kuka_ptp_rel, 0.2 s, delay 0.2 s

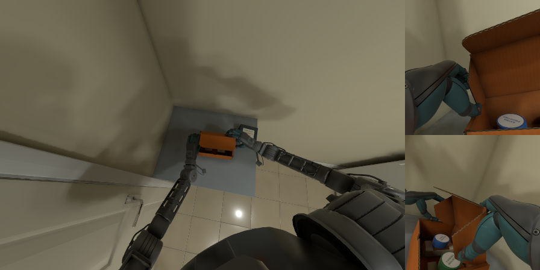R joints -27 53 -19 96 15 30 33, 392 -293 152, 50 49 -71, 71 25 66, 84, tips 16 -3 124, 21 96 126, 4 96 125, -13 96 122. L joints 10 3 -57 59 50 34 -13, 486 -119 115, 59 -59 -56, -65 6 -75, 45, tips 16 -22 123, 21 -82 125, 4 -82 126, -13 -83 122. Torso joints 732. Base. Head -24 68. Camera 212 -24 912, 34 -16 -93, -41 -91 0

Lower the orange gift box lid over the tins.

R: PTP_REL {A1 -0.44, A2 -0.83, A3 0.40, A4 -0.24, A5 -0.13, A6 0.07, A7 -0.91}
R: GRIP(69.4)
L: PTP_REL {A1 -0.10, A2 0.03, A3 -0.05, A4 -0.44, A5 -0.05, A6 0.05, A7 0.12}
L: GRIP(79.1)
L: SET_thumb({thumb_x -1.5, thumb_y 5.1, thumb_z -1.6})
